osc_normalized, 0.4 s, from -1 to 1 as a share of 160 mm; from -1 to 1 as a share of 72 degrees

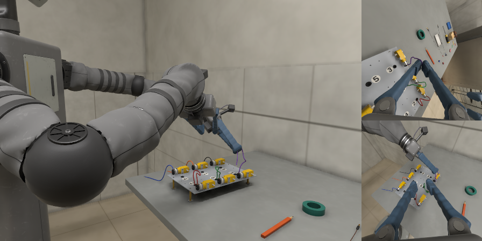R 575 25 246, 36 73 -57, 92 -38 10, 26. L 694 116 153, 45 -67 -59, -26 -73 63, 1. Camera 441 -742 402, 6 98 -17, 100 -7 0

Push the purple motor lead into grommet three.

[-0.341, 0.115, 0.356, -0.004, 0.043, -0.060, 0.58, -0.039, 0.089, -0.015, 0.173, -0.110, -0.082, 1.00]
